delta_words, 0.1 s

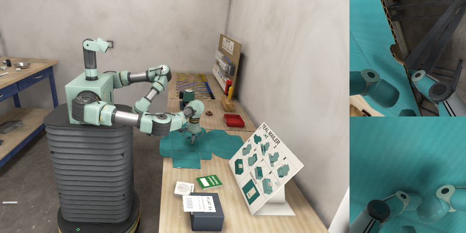R 146 711 1186, 1 100 9, -1 -9 100, 16, tips 0 9 141, 17 10 109, -17 9 109. L -35 715 1263, 55 81 21, -76 59 -27, 10, tips 0 1 148, 16 -9 108, -16 -9 108. Base. Camera 721, 3 42 91, 100 -6 0

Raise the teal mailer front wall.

R left 1 down 18 tipnear 1 open 8t500468515i500500500m500500500 L right 3 up 15 close 1t500499499i500500500m500500500 B500500500
